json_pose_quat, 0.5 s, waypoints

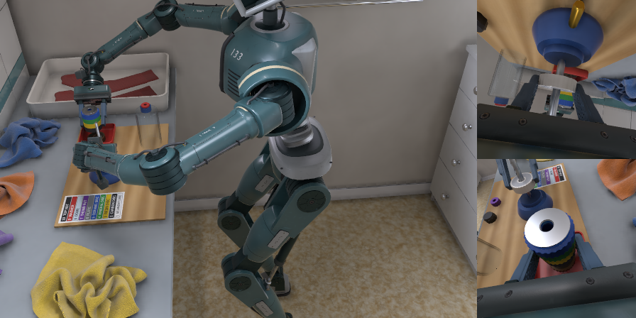R 574 -149 82, 0 81 -58, 100 0 0, 55. L 519 29 95, 0 -82 -57, 100 0 0, 55. Base. Camera 212 1245 1003, -6 -78 -62, -100 9 -2
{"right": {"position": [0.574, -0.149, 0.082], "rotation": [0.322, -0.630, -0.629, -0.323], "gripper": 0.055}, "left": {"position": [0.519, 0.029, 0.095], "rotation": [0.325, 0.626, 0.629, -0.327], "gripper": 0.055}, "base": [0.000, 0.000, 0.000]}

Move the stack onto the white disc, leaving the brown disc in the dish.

{"right": {"position": [0.573, -0.142, 0.183], "rotation": [0.323, -0.629, -0.629, -0.324], "gripper": 0.047}, "left": {"position": [0.519, 0.029, 0.063], "rotation": [0.325, 0.626, 0.629, -0.326], "gripper": 0.047}}
